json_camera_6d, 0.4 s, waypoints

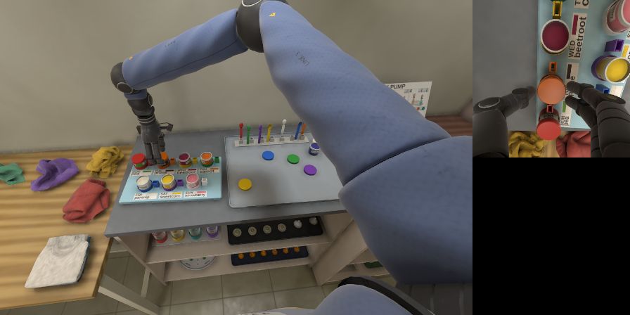R -331 -14 893, -1 69 72, 6 72 -69, 55, tips 0 -40 176, 15 37 178, -15 38 178. Base. Head -15 46. Camera 719, 0 -69 -72
{"arm": {"position": [-0.331, -0.014, 0.893], "rotation": [0.998, -0.037, 0.043, 0.056, 0.720, -0.692], "gripper": 0.055, "thumb": [0.000, -0.040, 0.176], "index": [0.015, 0.037, 0.178], "middle": [-0.015, 0.038, 0.178]}, "base": [0.000, 0.000, 0.000], "head": [-0.265, 0.803]}

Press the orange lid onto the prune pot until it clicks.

{"arm": {"position": [-0.332, -0.049, 0.901], "rotation": [0.998, -0.037, 0.042, 0.056, 0.720, -0.692], "gripper": 0.070, "thumb": [0.000, -0.047, 0.176], "index": [0.015, 0.046, 0.178], "middle": [-0.015, 0.045, 0.178]}, "base": [0.000, 0.000, 0.000], "head": [-0.265, 0.803]}
